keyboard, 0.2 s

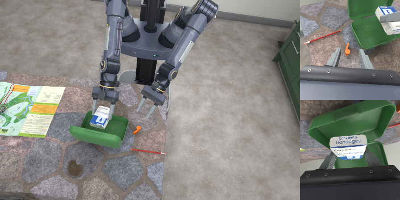R -130 906 601, -13 73 -67, 94 -12 -32, 70. L 58 910 627, -44 67 -60, -81 -1 59, 46. Camera 1010, 8 79 61, 100 -10 0

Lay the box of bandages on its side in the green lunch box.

R> d5 f17 s13 i1 q5 j5 x6 L> a4 f23 s5
